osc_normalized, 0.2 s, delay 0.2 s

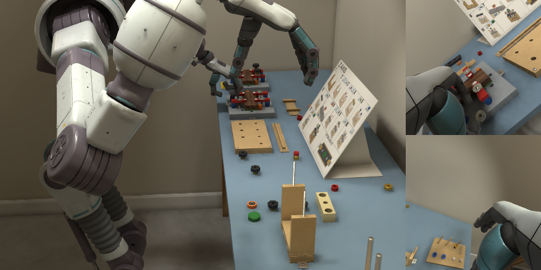R 470 -601 1352, 1 1 -100, 96 -26 1, 119, tips 21 -14 152, 30 130 154, 6 130 155. L 444 549 860, 5 4 -100, -99 13 -5, 18, tips 24 -30 133, 25 -84 135, 9 -54 93. Base. Camera 331 -1613 1696, 0 91 -42, 100 -2 -3

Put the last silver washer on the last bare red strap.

[0.000, 0.000, 0.000, 0.000, 0.000, 0.000, -1.00, 0.000, 0.000, 0.000, 0.000, 0.000, 0.000, 0.000, 0.000, 0.000, 0.017, -0.002, -0.002, 0.010, -0.016, -0.007, 0.70, 0.000, 0.000, 0.000, 0.000, 0.000, 0.000, 0.000, 0.000, 0.000, 0.000, 0.000, 0.000]
